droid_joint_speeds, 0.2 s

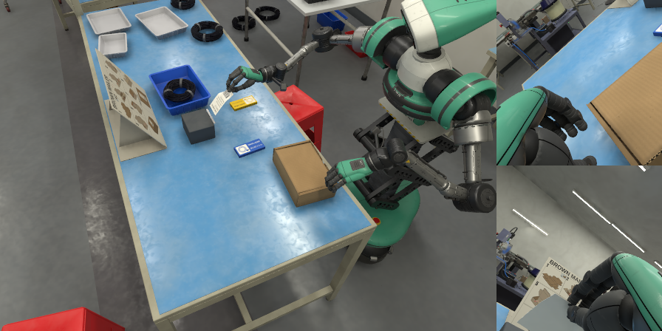R joints 53 63 -48 103 -30 -32 98, 699 -311 952, 84 1 -54, 54 0 84, 0, tips 15 42 124, 21 54 125, 4 54 125, -12 49 121, -27 51 110. L joints 29 50 -9 127 49 -75 23, 519 210 891, 14 -13 -98, -95 26 -17, 31, tips 14 -24 125, 21 -70 126, 4 -70 125, -13 -70 122, -27 -72 109. Torso joints 173. Base. Camera 1074 741 1794, -26 -60 -76, -92 38 1

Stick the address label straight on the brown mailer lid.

[-0.03, 0.01, 0.03, -0.05, -0.05, 0.05, 0.07, 1.00, 0.000, 0.000, 0.000, 0.000, 0.000, 0.000, 0.000, 0.000, 0.000, 0.000, 0.000, 0.000, 0.000, 0.000, 0.000, 0.08, -0.03, -0.09, 0.00, -0.05, -0.05, 0.03, 0.68, 0.000, 0.000, 0.000, 0.000, 0.000, 0.000, 0.000, 0.000, 0.000, 0.000, 0.000, 0.000, 0.000, 0.000, 0.000, 0.000, -0.027, 0.209, -0.11]
